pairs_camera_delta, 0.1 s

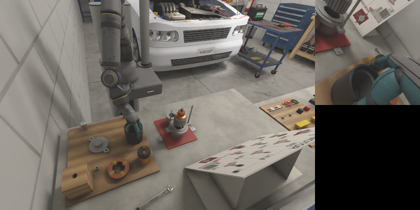R -99 95 611, -4 74 67, 62 54 -56, 81, tips 13 -10 103, 18 87 105, 3 88 106. Base. Camera 1379, 4 -74 -67

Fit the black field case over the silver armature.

position x=+0 y=+2 z=+2 rotation rx=-0.1 ry=+0.1 rz=+0.0 thumb thumb_x=+0 thumb_y=+1 thumb_z=+0 index index_x=+0 index_y=+0 index_z=+0 middle middle_x=+0 middle_y=+0 middle_z=+0 | base forward=+0 left=+0 turn_left=+0.0
